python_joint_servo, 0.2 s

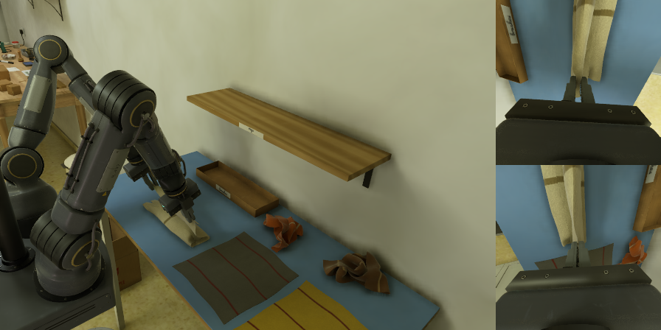R joints -18 25 -2 126 -61 27 -22, 419 -134 93, 34 0 -94, 94 0 34, 2. L joints -2 30 24 124 -72 39 -9, 420 99 93, 34 0 -94, -94 0 -34, 9. Torso joints 522. Base. Camera -74 -911 784, 60 64 -48, 75 -66 6
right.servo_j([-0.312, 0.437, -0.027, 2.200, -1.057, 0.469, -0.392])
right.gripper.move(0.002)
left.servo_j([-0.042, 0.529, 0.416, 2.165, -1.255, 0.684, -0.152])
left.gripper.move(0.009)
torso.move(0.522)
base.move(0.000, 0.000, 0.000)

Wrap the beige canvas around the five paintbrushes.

right.servo_j([-0.378, 0.425, -0.082, 2.295, -1.172, 0.422, -0.238])
right.gripper.move(0.000)
left.servo_j([-0.081, 0.514, 0.392, 2.263, -1.338, 0.653, -0.013])
left.gripper.move(0.005)
